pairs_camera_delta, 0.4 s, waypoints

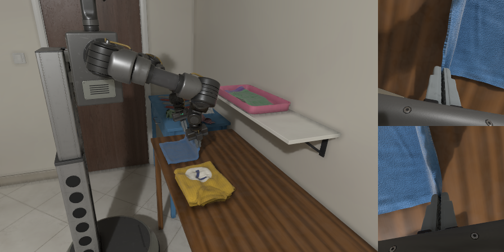R 51 105 1355, 11 76 65, 93 -31 20, 3. L -22 23 1554, 26 93 26, -93 31 -21, 3. Base. Camera 699, 1 -93 -38

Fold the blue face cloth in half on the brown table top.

R: position x=-39 y=-6 z=-17 rotation rx=+2.5 ry=+3.0 rz=-7.0 grip=+1 | L: position x=-39 y=-7 z=-17 rotation rx=+2.5 ry=+3.2 rz=-7.0 grip=+1 | base forward=+0 left=+0 turn_left=+0.0
